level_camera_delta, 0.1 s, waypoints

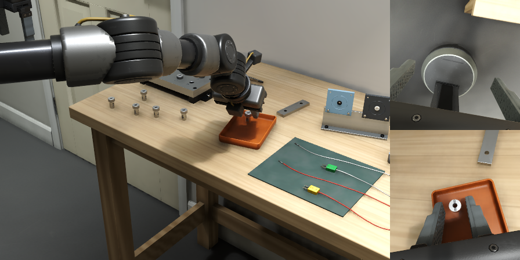R 115 630 1136, 26 77 59, 91 0 -41, 31. L -429 455 1207, 0 100 0, 71 0 -70, 110. Camera 669, -1 51 86, 100 2 0

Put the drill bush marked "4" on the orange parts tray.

R500497500500501500500 L500500500
